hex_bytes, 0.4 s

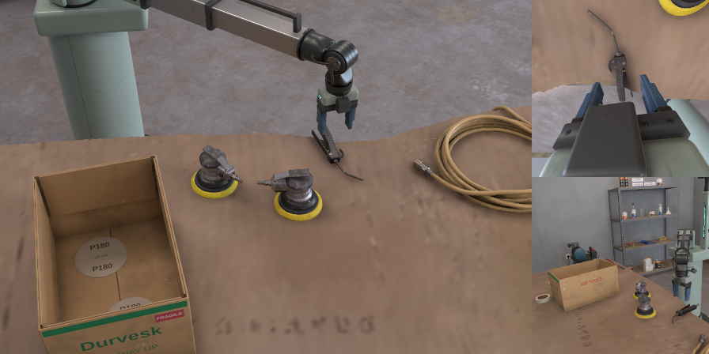R 185 1186 1407, 0 100 -1, -95 0 -30, 68. Camera 2000, 0 70 71, 100 0 0

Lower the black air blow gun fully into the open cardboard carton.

7EB7C489E7F57FF80846D
